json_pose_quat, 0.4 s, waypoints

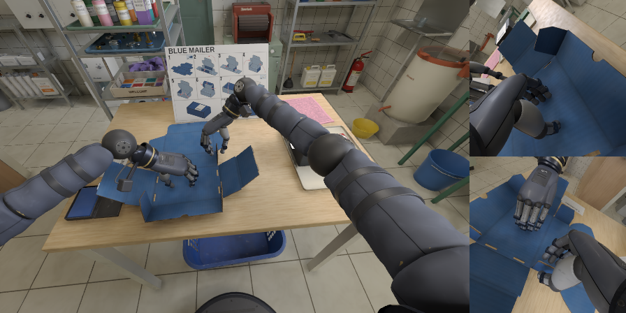R 591 18 56, -23 -1 -97, -6 100 0, 22, tips 15 28 124, 21 65 125, 4 66 126, -13 66 122, -28 68 109. L 490 137 18, 10 0 -100, -6 100 0, 45, tips 15 -17 125, 21 -77 125, 4 -78 125, -12 -78 122, -28 -80 109. Base. Camera 126 -7 534, 67 -5 -74, -8 -100 0
{"right": {"position": [0.591, 0.018, 0.056], "rotation": [0.114, 0.031, -0.993, 0.004], "gripper": 0.022, "thumb": [0.015, 0.028, 0.124], "index": [0.021, 0.065, 0.125], "middle": [0.004, 0.066, 0.126], "ring": [-0.013, 0.066, 0.122], "little": [-0.028, 0.068, 0.109]}, "left": {"position": [0.490, 0.137, 0.018], "rotation": [0.050, -0.031, 0.998, 0.000], "gripper": 0.045, "thumb": [0.015, -0.017, 0.125], "index": [0.021, -0.077, 0.125], "middle": [0.004, -0.078, 0.125], "ring": [-0.012, -0.078, 0.122], "little": [-0.028, -0.080, 0.109]}, "base": [0.000, 0.000, 0.000]}

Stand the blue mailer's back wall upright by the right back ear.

{"right": {"position": [0.593, 0.018, 0.055], "rotation": [0.116, 0.031, -0.993, 0.004], "gripper": 0.005, "thumb": [0.015, 0.036, 0.124], "index": [0.021, 0.055, 0.126], "middle": [0.004, 0.055, 0.125], "ring": [-0.013, 0.057, 0.122], "little": [-0.028, 0.058, 0.109]}, "left": {"position": [0.489, 0.139, 0.006], "rotation": [0.042, -0.025, 0.999, -0.001], "gripper": 0.051, "thumb": [0.015, -0.014, 0.125], "index": [0.022, -0.082, 0.127]}, "base": [0.000, 0.000, 0.001]}
